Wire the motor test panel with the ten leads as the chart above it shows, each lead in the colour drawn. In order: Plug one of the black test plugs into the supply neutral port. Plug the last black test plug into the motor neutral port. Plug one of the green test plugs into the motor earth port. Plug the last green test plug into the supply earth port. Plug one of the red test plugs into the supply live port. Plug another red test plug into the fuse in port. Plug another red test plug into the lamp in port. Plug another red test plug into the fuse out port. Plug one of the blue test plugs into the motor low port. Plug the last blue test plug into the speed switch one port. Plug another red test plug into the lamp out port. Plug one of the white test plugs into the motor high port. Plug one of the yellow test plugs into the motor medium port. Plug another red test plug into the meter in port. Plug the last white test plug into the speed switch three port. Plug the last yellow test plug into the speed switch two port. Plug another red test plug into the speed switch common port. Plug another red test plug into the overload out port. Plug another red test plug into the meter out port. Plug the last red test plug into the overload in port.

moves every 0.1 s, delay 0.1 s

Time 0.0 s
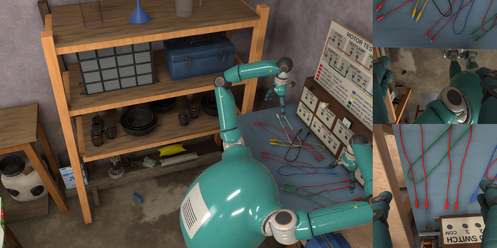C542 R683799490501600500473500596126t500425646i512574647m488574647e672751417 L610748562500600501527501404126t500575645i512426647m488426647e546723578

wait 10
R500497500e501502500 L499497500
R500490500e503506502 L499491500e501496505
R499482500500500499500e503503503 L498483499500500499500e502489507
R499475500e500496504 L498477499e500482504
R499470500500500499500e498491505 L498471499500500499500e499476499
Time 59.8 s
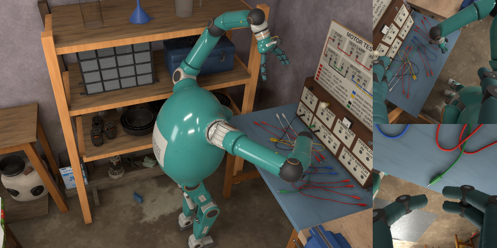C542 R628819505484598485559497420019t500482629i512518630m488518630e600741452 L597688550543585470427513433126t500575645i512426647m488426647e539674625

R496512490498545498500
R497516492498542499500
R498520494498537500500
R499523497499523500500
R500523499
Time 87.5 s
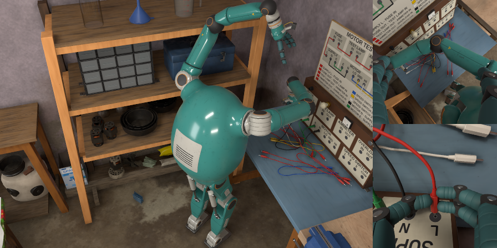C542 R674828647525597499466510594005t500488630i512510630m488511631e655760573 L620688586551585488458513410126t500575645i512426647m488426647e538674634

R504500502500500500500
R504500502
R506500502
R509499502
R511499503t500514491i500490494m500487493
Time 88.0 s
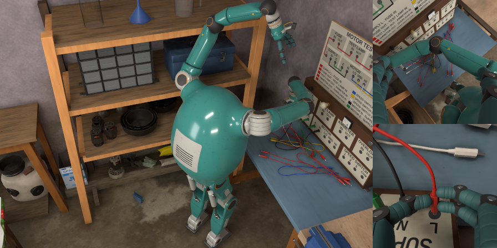C542 R676828648525597499466510594005t500488630i512510630m488511631e654760575 L620688586551585488458513410126t500575645i512426647m488426647e538674634

R512500504t500515490i500489493m500486492
R514499504t500517488i500487492m500485491
R516499503
R514499503
R514499503
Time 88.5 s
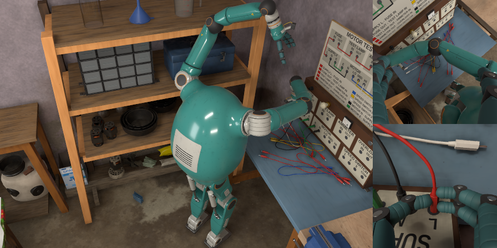C542 R678828649524597499466510593004t500488630i512510630m488510631e652760577 L619688586551585488458513410126t500575645i512426647m488426647e538674634

hold
R509499502
R505499500
R504499500
hold
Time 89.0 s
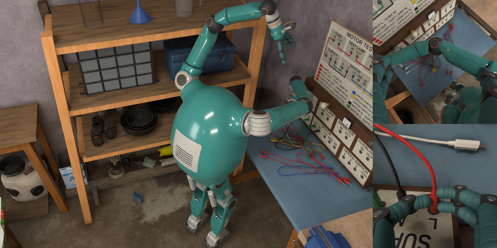C542 R678828649525597499466510594004t500488630i512509630m488510631e653760576 L620688586551585488458513410126t500575645i512426647m488426647e538674634

hold
R503499500t500516489i500488493m500486492
R501499499t500511492i500492495m500490494
R500500499t500501498i500501499m500500498
R499499499t500494500i500507500m500506499
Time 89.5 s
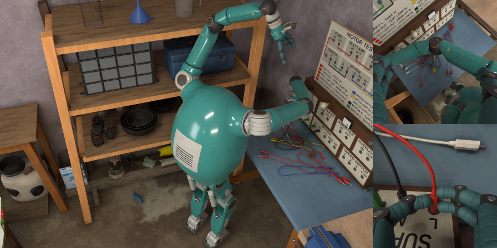C542 R678828648525597499466510594005t500488629i512510630m488511631e653760576 L620688586551585488458513410126t500575645i512426647m488426647e538674634

R494493498t500493501i500508501m500508500
R486486496t500493501i500508501
R475481494t500497500i500503500e508486491
R466479491m500501500
R460482488t500501500
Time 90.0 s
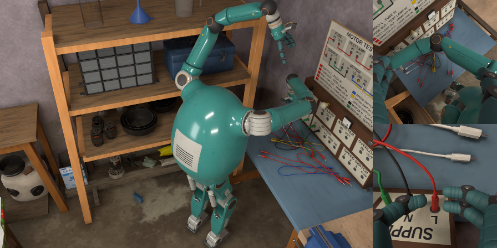C542 R670821646525597499466509594020t500481630i512518631m488518631e655757573 L620688586551585488458513410126t500575645i512426647m488426647e538674634

R457487486
R461492488
R471495490
R484497495
R495499498
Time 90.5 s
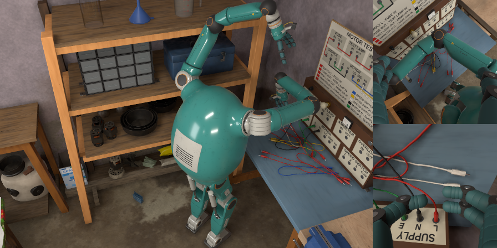C542 R651816640525597500466509594019t500482630i512518630m488518631e658754569 L620688586551585488458513410126t500575645i512426647m488426647e538674634

R499500500
hold
B500500499
B499498489
B498496472
B496494454
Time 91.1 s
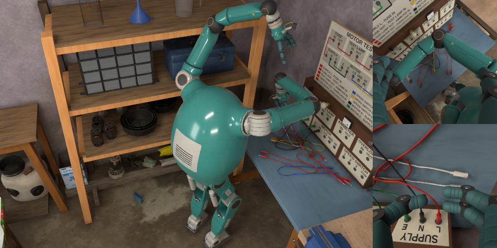C542 R652816638525597499468510594019t500482630i512518630m488518631e658754568 L620688585551585487456513411126t500575645i512426647m488426647e539674633

B495492444
B495492444
B496493455
B498496471
hold
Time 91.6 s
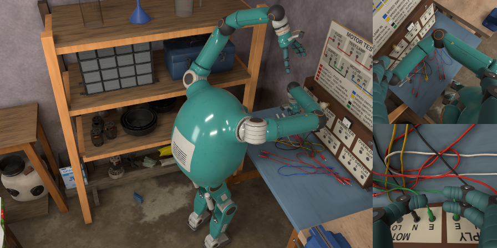C542 R664816611524597494486509599019t500482630i512518630m488518631e657754542 L623688564548585478440513421126t500575645i512426647m488426647e551674628

hold
hold
hold
hold
hold
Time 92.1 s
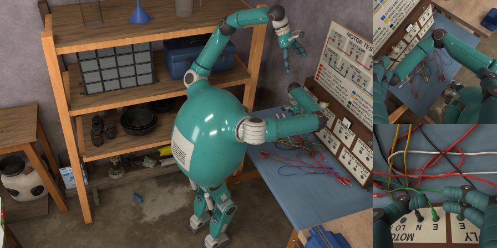C542 R664816610524597494487509599019t500482630i512518630m488518631e656754540 L623688564548585478440513421126t500575645i512426647m488426647e553674628

hold
R504500490
R510500478
R516500464
R520500456
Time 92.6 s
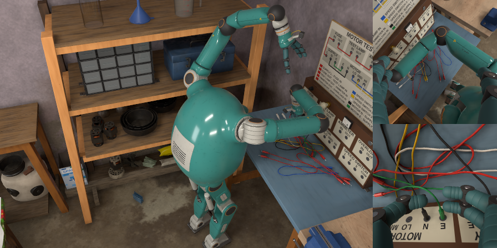C542 R667816604524597494487509599019t500482630i512518630m488518631e658754535 L623688564548585478440513421126t500575645i512426647m488426647e553674628

R522500450
R522500448
R523500447e498491449
R524500447500502500500e495489451
R524500447501513500500
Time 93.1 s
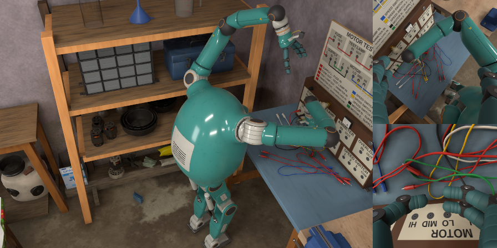C542 R679816577524597494487509599019t500482630i512518630m488518631e659751509 L623688564548585478440513421126t500575645i512426647m488426647e553674628

R523501447503524501500
R523500448504532501500
R524500448504535500500
R523500448504535499500
R524500447504535498500
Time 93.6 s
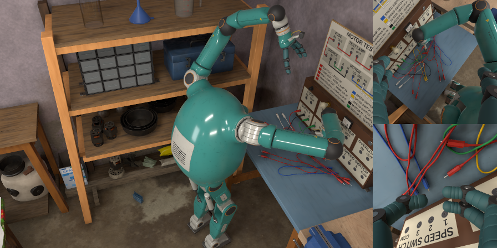C542 R691816549520597489536503593019t500482630i512518630m488518631e654748488 L623688564548585478440513421126t500575645i512426647m488426647e553674628

R523503448504536498500e488491476
R523508450504535498500
R518521460503532498500
R513532472502527497500
R506534485501516498500
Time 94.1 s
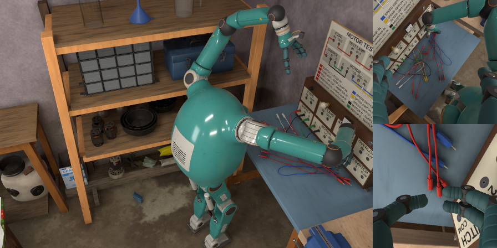C542 R702822524515598485584495554019t500482630i512518630m488518631e648746476 L623688564548585478440513421126t500575645i512426647m488426647e553674628

R502527495
R500515500
hold
hold
hold
R498505498504495503500
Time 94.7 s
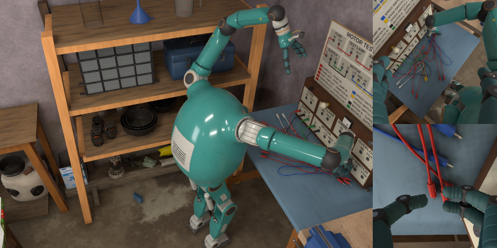C542 R703832521515598485588494547019t500482630i512518630m488518631e649750476 L623688564548585478440513421126t500575645i512426647m488426647e553674628

R497509495507490505500
R498511495505493503500
R500512499
R500515501
R500515500
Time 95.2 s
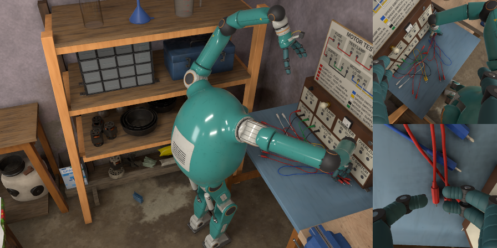C542 R702836520512599492584494554019t500482630i512518630m488518631e648752474 L623688564548585478440513421126t500575645i512426647m488426647e553674628

R497510498500503500500
R494505496500506500500
R492503495500508500500
R492503495500509500500i500499501
R492503494500511501500
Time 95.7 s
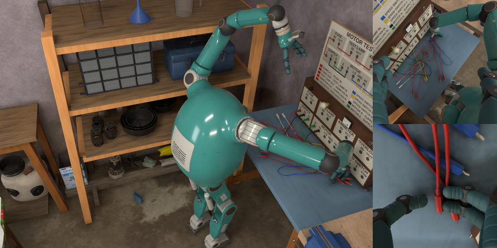C542 R701840519512599492588494548019t500482630i512519630m488518631e647753473 L623688564548585478440513421126t500575645i512426647m488426647e553674628

R493503494500511501500i500498501
R495504495499507501500
R497506497i500497501
R498506498499501501500
Ri500497502
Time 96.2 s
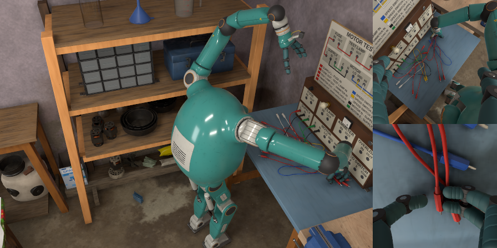C542 R698841518511599491593493535019t500482630i512518630m488518630e646753472 L623688564548585478440513421126t500575645i512426647m488426647e553674628

hold
hold
R497505499
Rm500500501
Ri500498502
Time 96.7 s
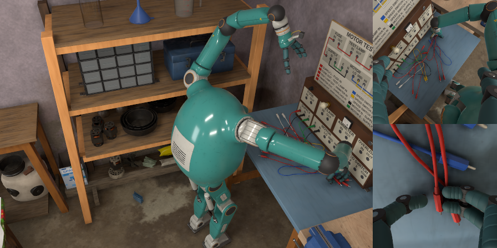C542 R698841518511599491594493535019t500482630i512518630m488518630e646753472 L623688564548585478440513421126t500575645i512426647m488426647e553674628

R497505499
hold
R497505499
Rt500504500i500499501m500495500
Rt500505500
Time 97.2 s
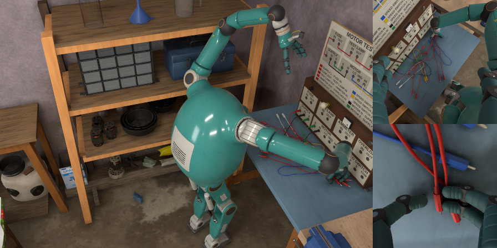C542 R698840518511599491594493534019t500482630i512518631m488518631e646753472 L623688564548585478440513421126t500575645i512426647m488426647e553674628

Ri500499500m500495500
Rt500504500i500500501m500495500
Ri500500501m500495500
Rt500498500m500499500
R497504500t500502498i500497500m500497498
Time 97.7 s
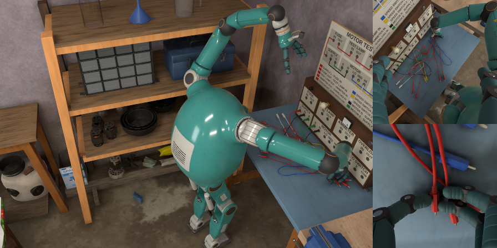C542 R698840518511599491594493535010t500487630i512518630m488511631e646753472 L623688564548585478440513421126t500575645i512426647m488426647e553674628

R497498500
R498491500t500503498
R499487500m500497499
R500486500t500503498i500498499m500496498
R499491499t500504498i500498499
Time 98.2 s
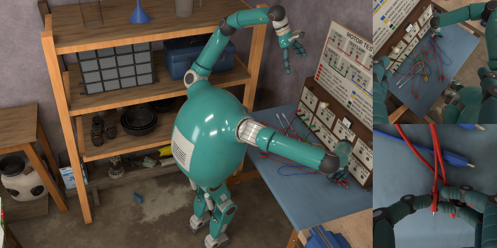C542 R698837518510599491594494535009t500487629i512516630m488511631e646751472 L623688564548585478440513421126t500575645i512426647m488426647e553674627

Rm500495498
Rt500505497i500498499m500494497
Ri500498500
Rt500506497i500497500m500493497
Rm500492496
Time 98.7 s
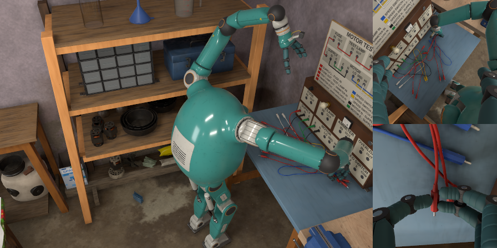C542 R698835517510599490594494535007t500488629i512513629m488511631e646750471 L623688564548585478440513421126t500575645i512426647m488426647e553674627

R500496500t500507496i500497499m500491496
R499487500t500508496m500490495
R492478498t500509495i500497498m500489494
R482473494
R473472491t500510494i500497499m500487493
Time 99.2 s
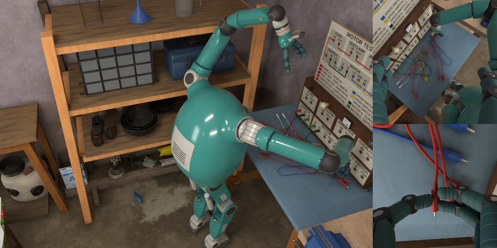C542 R696830517510599490594494535005t500489630i512511628m488511632e645747470 L623688564548585478440513421126t500575645i512426647m488426647e553674628

R467474489
R467478489t500511493i500497500m500486492
R472483491i500496499m500485491
R481489494t500511493m500483490
R492495497
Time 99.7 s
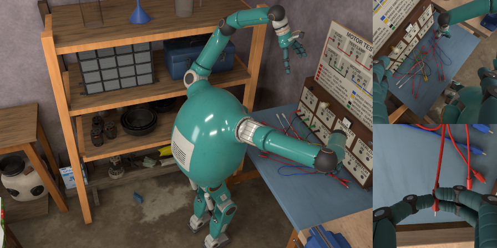C542 R680816512510599490594494535002t500491629i512507627m488513634e633734459 L623688564548585478440513421126t500575645i512426647m488426647e553674628

Rt500511494i500497499m500481488
Rt500511494i500497499m500479486
hold
Ri500498499m500477484 B500500501
B500502511
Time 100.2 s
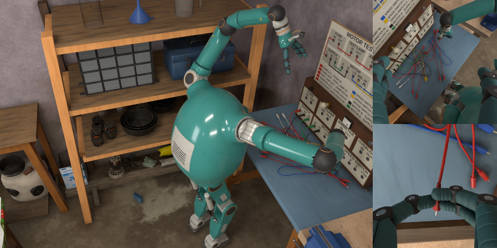C542 R679816512510599490594494535000t500493628i512504626m488514635e633733459 L623688564548585478440513421126t500575645i512426647m488426647e553674628

Rt500511493i500498499m500476483 B501504528
B502507545
Rt500512493i500498499m500475482 B502508554
B502508555
B502507546
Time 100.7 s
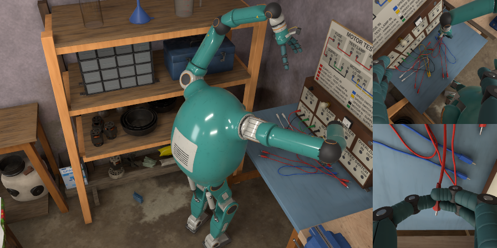C542 R683816534511599492588495547000t500493628i512503626m488514635e647733478 L621688579550585484451513414126t500575645i512426647m488426647e541674632

B501505529
Rm500475480
hold
hold
Rt500511494
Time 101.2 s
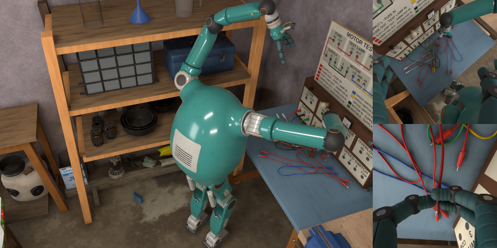C542 R684816546511599492584494553000t500493628i512503626m488514635e651733485 L619688586551585488457513410126t500575645i512426647m488426647e537674633

hold
hold
hold
Rm500474479
hold
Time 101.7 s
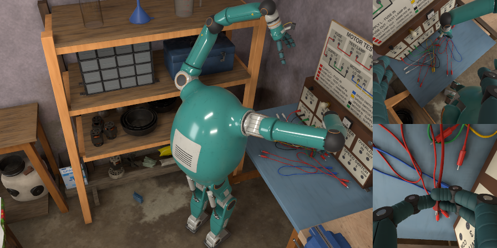C542 R684816546511599492584494553000t500493629i512503626m488514635e651733485 L619688586551585488457513410126t500575645i512426647m488426647e537674633

hold
R495497510t500510495m500474478
R490494520500499500500
R486492531499492502500
R484490538499486504500
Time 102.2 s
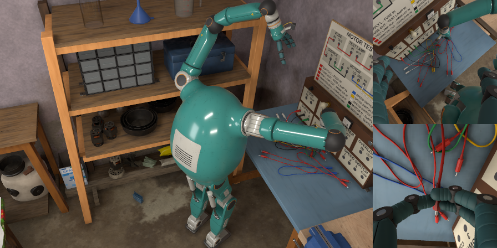C542 R682814551511599493583495555000t500492629i512503626m488513635e652735487 L619688586551585488457513410126t500575645i512426647m488426647e537674633

R483489542499482504500
R484489542498481504500
R485489543498481505500t500513491
R486489544498481505500t500516488i500499499m500478484
R486490544497481504500t500516487i500496499m500494502
